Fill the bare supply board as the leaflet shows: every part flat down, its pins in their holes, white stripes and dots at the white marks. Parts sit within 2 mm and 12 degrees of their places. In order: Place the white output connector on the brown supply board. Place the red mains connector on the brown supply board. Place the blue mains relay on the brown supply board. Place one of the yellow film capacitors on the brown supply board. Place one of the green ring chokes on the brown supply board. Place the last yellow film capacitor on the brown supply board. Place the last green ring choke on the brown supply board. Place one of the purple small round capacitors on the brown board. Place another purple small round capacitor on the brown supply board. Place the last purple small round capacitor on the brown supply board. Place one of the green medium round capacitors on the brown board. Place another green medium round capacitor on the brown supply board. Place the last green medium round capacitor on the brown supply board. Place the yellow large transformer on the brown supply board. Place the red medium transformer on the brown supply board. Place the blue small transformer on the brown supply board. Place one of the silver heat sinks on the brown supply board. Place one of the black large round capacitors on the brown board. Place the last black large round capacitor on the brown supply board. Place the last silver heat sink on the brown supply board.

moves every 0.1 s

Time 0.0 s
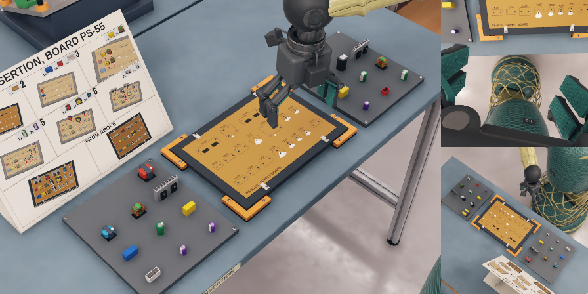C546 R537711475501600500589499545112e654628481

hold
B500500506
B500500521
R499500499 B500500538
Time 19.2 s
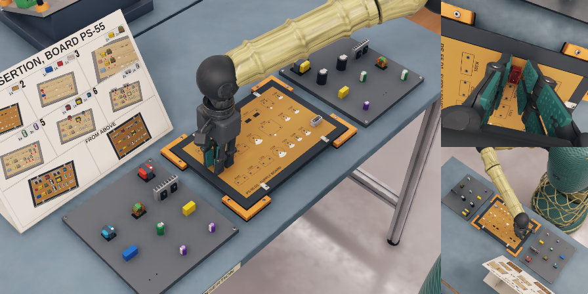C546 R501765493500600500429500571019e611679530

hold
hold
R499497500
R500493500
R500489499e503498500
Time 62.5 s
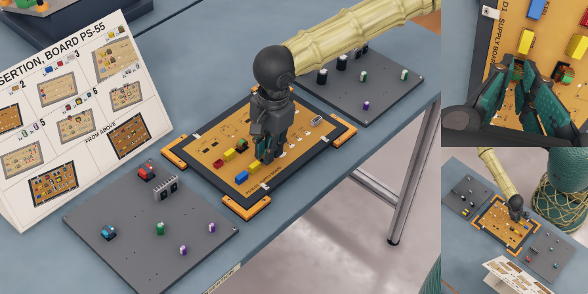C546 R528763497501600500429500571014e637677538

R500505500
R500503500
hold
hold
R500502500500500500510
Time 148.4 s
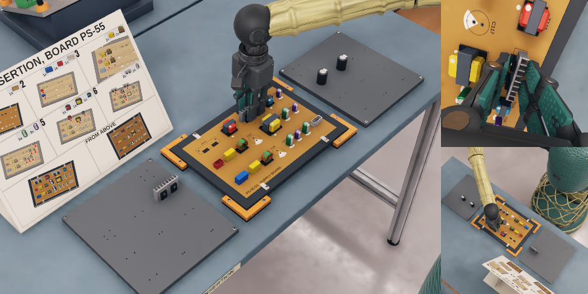C546 R519763532500600500429500571024e637687543

hold
hold
R500496499
R500491499
R499484500
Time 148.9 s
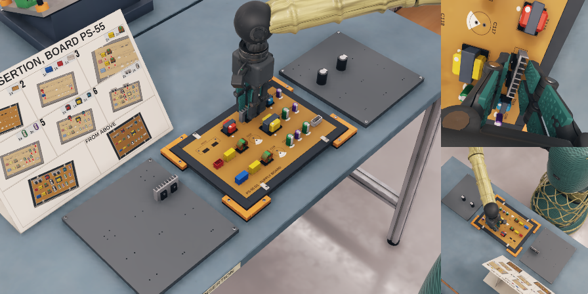C546 R519761532500600500429500571024e637686543

R501479500e503494498
R507478504500496500500e509497500
R513481510500490500500
R523488517500483500500
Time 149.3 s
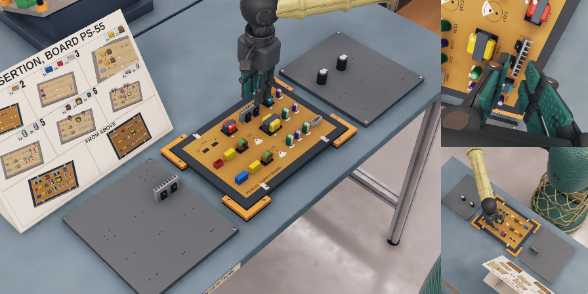C546 R523752535500600500422500562024e641684543

R532493522500477500506e534509509
R539496527500472500500e540514511
R543497530500469500510e543515510
R545498531500467499500e544516508
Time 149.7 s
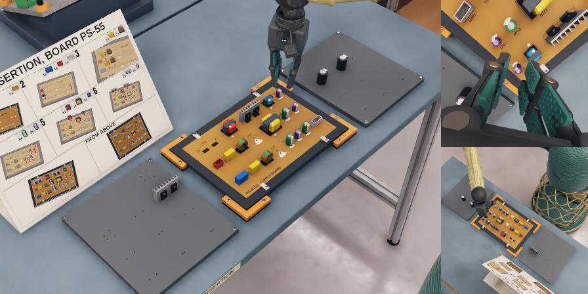C546 R541750547500600500403500523024e659689547

R545499531500467499515e543517506
R544500531500468499500e542517504
R544502531500467500500e541517502
R544503531500467500500e540517500
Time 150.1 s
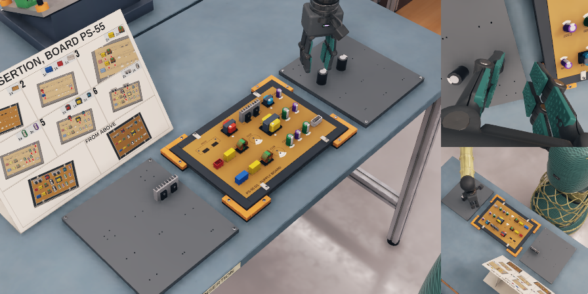C546 R560751561499600499404499473039e678697549

R544503530501468499500e538517499
R540504527501471499500e533517499
R535505524500474499500
R526510518500480499500
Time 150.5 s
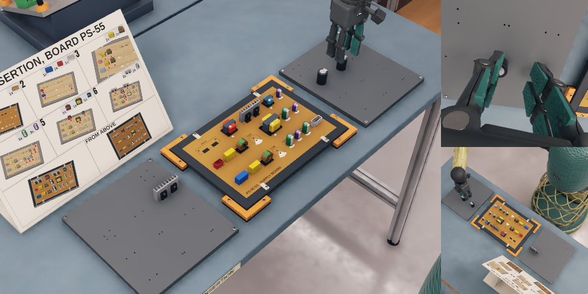C546 R577753573500600499424500436039e693704548

R516515511500487500500
R507513505500494500500
R502507502
R500502500501500499500
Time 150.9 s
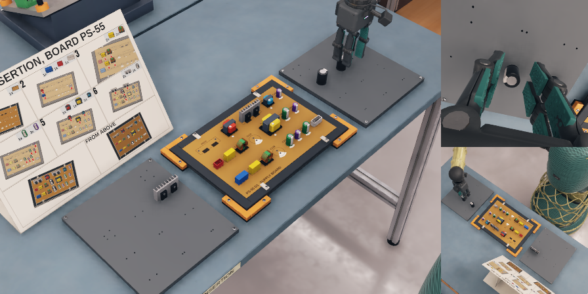C546 R580758575500600499429499429039e697707548

hold
hold
hold
R499507499
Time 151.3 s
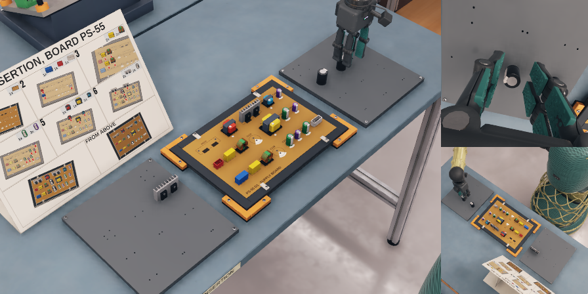C546 R580758575500600500429500429039e697707548

R499515499
R499515500
R500509500
R500503499
